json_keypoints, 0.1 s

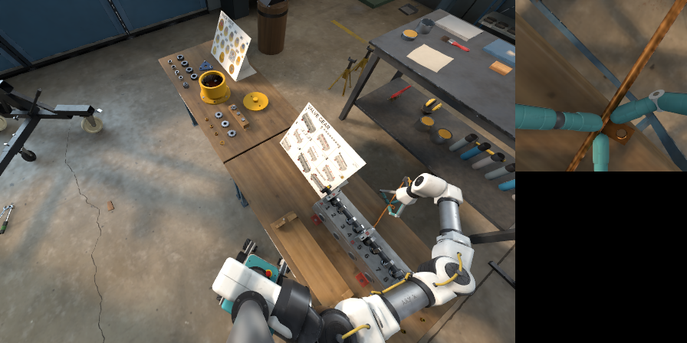R 670 -450 -4, 0 0 -100, -26 -97 0, 12, tips 0 -6 165, 15 8 167, -14 8 167. Base. Camera 97 18 1009, 39 21 -90, 46 -89 -1
{"arm": {"points": [670.4, -449.8, 116.2, 674.5, -434.4, -3.8, 666.0, -465.7, -3.8], "thumb": [0.0, -5.5, 164.9], "index": [14.6, 8.0, 166.9], "middle": [-13.7, 7.7, 167.1]}, "base": [0.0, 0.0, 0.000]}

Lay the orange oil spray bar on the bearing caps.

{"arm": {"points": [670.2, -450.0, 177.0, 674.3, -434.2, 56.9, 665.6, -466.5, 57.0], "thumb": [0.0, 2.3, 162.5], "index": [-18.3, -2.2, 142.8], "middle": [19.3, -3.3, 141.1]}, "base": [0.1, -0.1, 0.000]}
